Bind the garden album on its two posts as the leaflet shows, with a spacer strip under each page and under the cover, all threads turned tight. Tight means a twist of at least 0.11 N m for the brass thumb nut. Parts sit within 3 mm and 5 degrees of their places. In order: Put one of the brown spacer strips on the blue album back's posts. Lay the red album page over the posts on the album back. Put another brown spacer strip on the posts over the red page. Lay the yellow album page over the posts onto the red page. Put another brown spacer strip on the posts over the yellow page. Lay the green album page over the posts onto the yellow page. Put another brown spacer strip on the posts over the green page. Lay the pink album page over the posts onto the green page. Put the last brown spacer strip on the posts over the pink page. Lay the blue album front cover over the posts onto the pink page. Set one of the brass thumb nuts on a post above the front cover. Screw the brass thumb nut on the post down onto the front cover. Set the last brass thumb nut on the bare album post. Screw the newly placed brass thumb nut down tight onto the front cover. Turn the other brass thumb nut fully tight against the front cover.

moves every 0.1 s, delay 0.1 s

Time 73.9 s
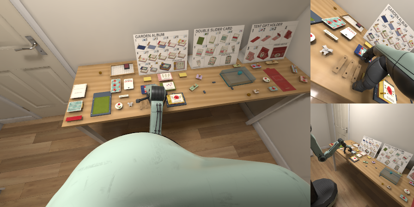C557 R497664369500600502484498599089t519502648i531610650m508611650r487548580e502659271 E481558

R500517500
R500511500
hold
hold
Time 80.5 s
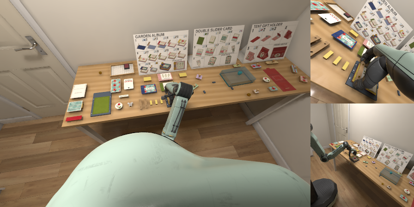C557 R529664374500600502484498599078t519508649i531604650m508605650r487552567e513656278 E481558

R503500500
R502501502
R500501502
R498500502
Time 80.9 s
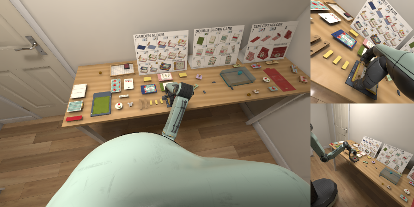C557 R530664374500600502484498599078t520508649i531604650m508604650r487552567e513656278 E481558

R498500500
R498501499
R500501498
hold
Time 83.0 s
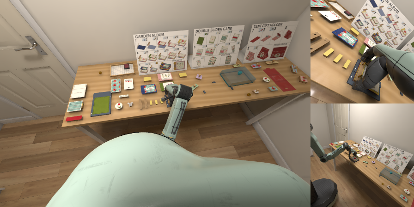C557 R530667374500600502484498599089t519502649i531610650m508610650r487549572e512656276 E481558

Rr500499505
hold
Rr500500502
R500499500
R500493500
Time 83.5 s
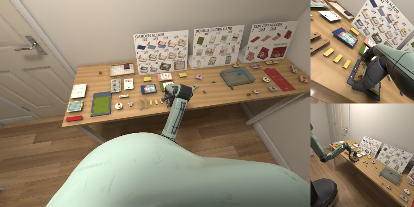C557 R530667374500600502484498599089t519502649i531610650m508610650r487548579e512656276 E481558

R500485501
R499477505
R498475511
R498482525500499500500
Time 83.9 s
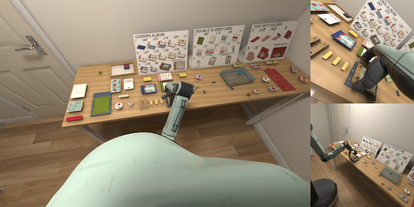C557 R530661375500600502484498599089t519502649i531610650m508610650r487548579e513655280 E481558

R497492539
R496498547
R495500548
R496502541
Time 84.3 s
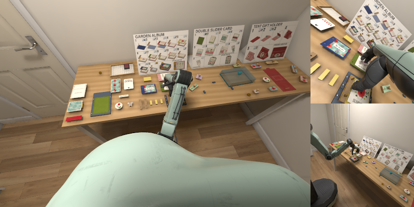C557 R528656390500600501483498599089t519502649i531610650m508610650r487548579e516649294 E481558

R497504531
R498506519
R499507509
R500505503
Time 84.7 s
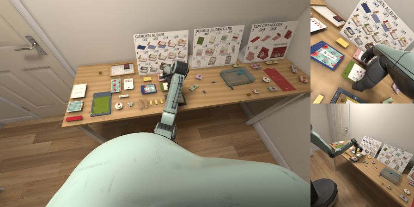C557 R527658404500600501483499599089t519502649i531610650m508610650r487548579e516644303 E481558

hold
hold
hold
hold
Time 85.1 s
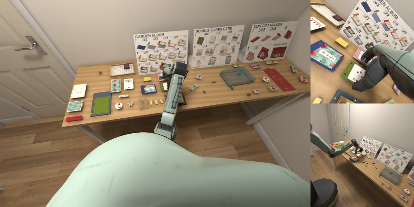C557 R527659405500600502483498599089t519502649i531610650m508610650r487548579e516644303 E481558

R500506500
R500513499
R500519499
R500520499
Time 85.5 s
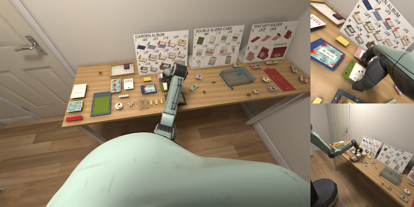C557 R527663405500600502483498599089t519502649i531610650m508610650r487548579e516645302 E481558

R500516499
R500509500
R500505500
hold
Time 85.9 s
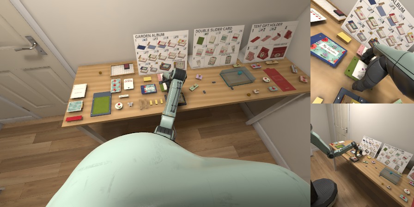C557 R527669405500600502483498599089t519502649i531610650m508610650r487548579e515646299 E481558

hold
Rt500502500i500498500m500499500
Rt500505500i500494500m500495500
Rt500508500i500491500m500492500
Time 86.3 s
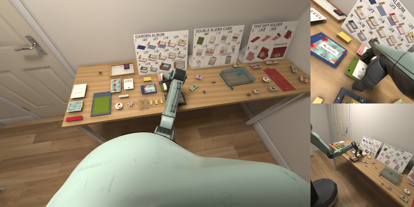C557 R527669405500600502483498599087t519503649i531609650m508609650r487548579e515647299 E481558

Rt500510500i500494500m500495500
Rt500499500i500499500m500495500
Rt500503500i499498500m500499499
Rt500506500i499496500m500498499r500500497
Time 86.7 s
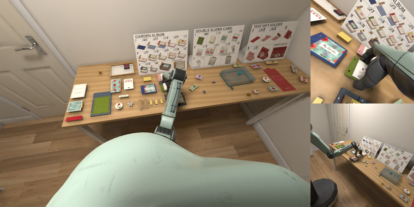C557 R527669405500600502483498599080t519505649i531604650m508604650r487548579e515647299 E481558

Rr500500496
Rt500507500m500497500
Rr500500496
hold
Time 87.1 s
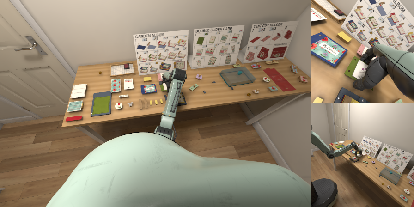C557 R527669405500600502483498599078t519507649i531604650m508604650r487548575e515647299 E481558

Rr500501497
hold
R500499500
R500494500r500501498
R500488499
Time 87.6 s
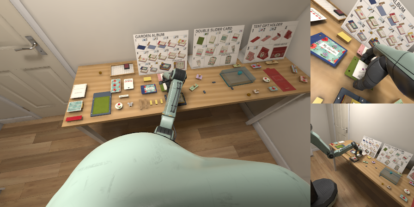C557 R527669405500600502483498599078t519507649i531604650m508604650r487549572e515647299 E481558

R501479497
R503472493
R507474482
R512482471
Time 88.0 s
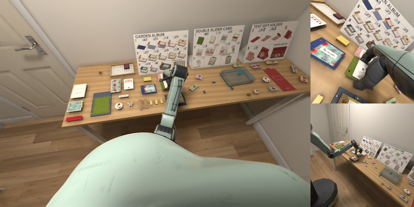C557 R528661403500600503483497599078t519507649i531604650m508604650r487550570e516645301 E481558

R516491462
R518498458499501500500
R517502460
R515503465
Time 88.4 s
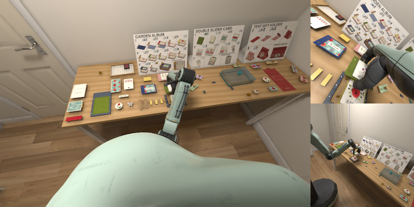C557 R534656388500600503484497599078t519507649i531604650m508604650r487550570e518649293 E481558

R510508475
R506512484
R503512492
R501509498
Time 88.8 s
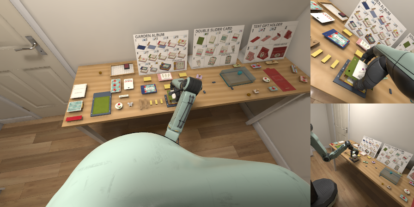C557 R539659376500600503484497599078t519507649i531604650m508604650r487550570e518653284 E481558

R500505500
hold
R500500500
hold
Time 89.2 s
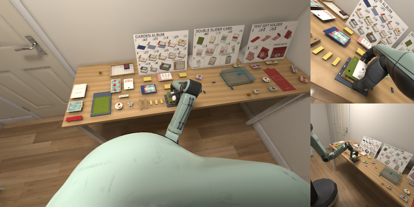C557 R539661376500600502484498599078t519507649i531604650m508604650r487550570e518654282 E481558

hold
R500502500
R500503500
R500503500
R500503500
R500503501
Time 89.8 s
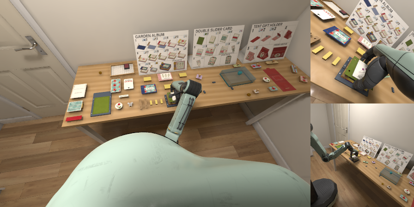C557 R539662376500600502484498599078t519507649i531604650m508604650r487550570e517654282 E481558

hold
R499500500
R499500499
R500501498
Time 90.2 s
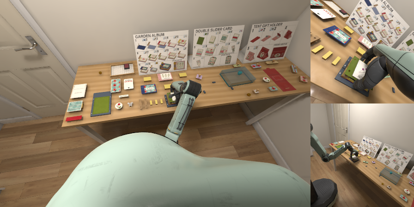C557 R539663376500600502484498599078t519507649i531604650m508604650r487550570e517654282 E481558

R501501498
R502500500
R502500502
R500500502
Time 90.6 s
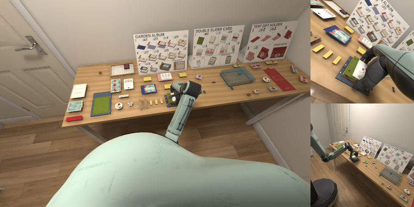C557 R540663375500600502484498599078t519507649i531604650m508604650r487550570e517654281 E481558

R499500501
R499501500
hold
hold
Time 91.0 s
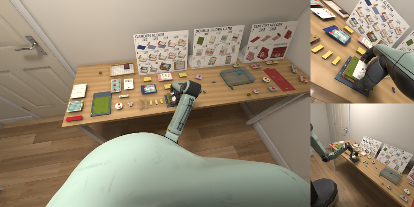C557 R539663376500600502484498599078t519507649i531604650m508604650r487550570e517654282 E481558

hold
R500502499
R500505499
R499504500
hold
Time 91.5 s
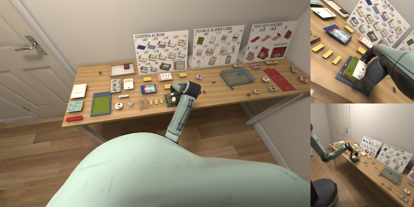C557 R539665376500600502484498599078t519507649i531604650m508604650r487550570e517654281 E481558

R500500499
R501501498
R502501500
R502500502
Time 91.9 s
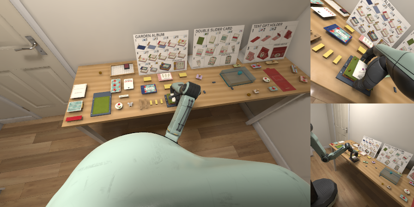C557 R539665375500600502484498599078t519507649i531604650m508604650r487550570e517655280 E481558

R500500502
R498500502
R498500500
R499500499
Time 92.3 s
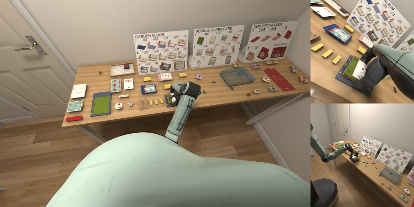C557 R539666376500600502484498599078t519506648i531604650m508604650r487550570e517654281 E481558

R500501498
R501501498
R501503500
R500504501
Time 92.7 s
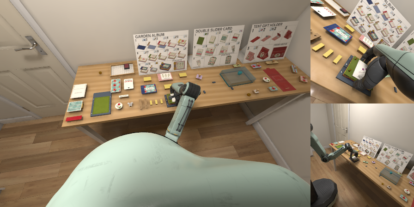C557 R539666375500600502484498599078t519506648i531604650m508604650r487550570e516655280 E481558

R500504500
R500504500
hold
Rt501505500i501497500m499498500
